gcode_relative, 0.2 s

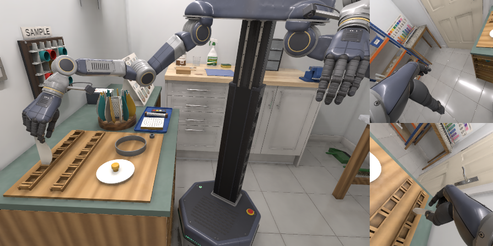R 699 -386 132, 14 -23 -96, 84 54 0, 6, tips 15 32 124, 15 62 125, 6 44 74, -10 40 66, -22 39 60. L 361 312 358, 0 0 -100, -100 0 0, 96, tips 15 12 123, 21 -106 124, 4 -106 125, -13 -107 122, -28 -104 102. Base. Camera 931 288 485, -76 -48 -44, -55 83 5

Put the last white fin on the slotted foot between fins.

T1 G91 G1 X5.7 Y-6.8 Z-8.7 A0.0 B0.0 C0.0 S6.5
